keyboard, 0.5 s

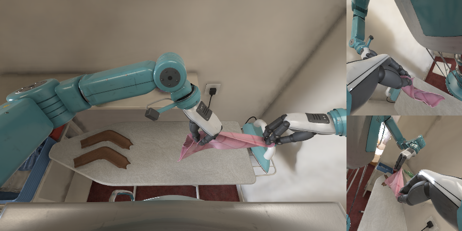R 281 406 202, -39 92 -4, -86 -35 37, 0, tips 14 38 125, 21 48 125, 8 50 126. L 80 406 204, 0 100 0, -89 0 45, 0, tips 18 -39 125, 22 -52 126, 4 -44 124. Base. Head 0 54. Camera 1699, 0 81 58, 100 0 0

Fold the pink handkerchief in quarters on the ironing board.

R> k7 e17 j6 L> e3 middle 0 0 1
